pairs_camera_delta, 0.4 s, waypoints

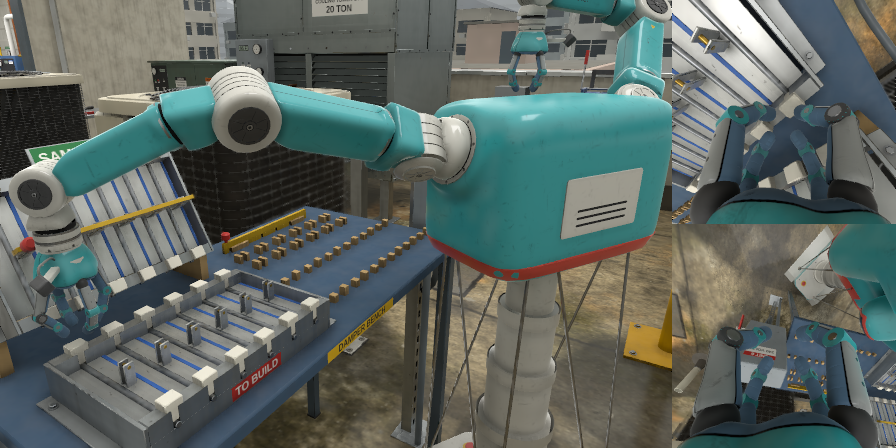R 468 -342 1202, 1 94 34, -90 15 -40, 40, tips 0 -27 123, 26 0 123, 0 26 123, -26 0 123. L -389 151 737, 4 94 34, -55 30 -78, 34, tips 0 24 121, 21 0 121, 0 -24 122, -20 0 121. Base. Camera 488, -1 -94 -34

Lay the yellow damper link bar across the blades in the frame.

R: position x=+0 y=+0 z=+0 grip=+1 thumb thumb_x=+0 thumb_y=+0 thumb_z=+0 index index_x=+0 index_y=+0 index_z=+0 middle middle_x=+0 middle_y=+0 middle_z=+0 ring ring_x=+0 ring_y=+0 ring_z=+0 | L: position x=+77 y=-53 z=+106 rotation rx=+0.1 ry=+2.9 rz=+1.2 grip=+41 thumb thumb_x=+0 thumb_y=+20 thumb_z=+2 index index_x=+24 index_y=+0 index_z=+2 middle middle_x=+0 middle_y=-21 middle_z=+1 ring ring_x=-24 ring_y=+0 ring_z=+2 | base forward=+0 left=+0 turn_left=+0.0
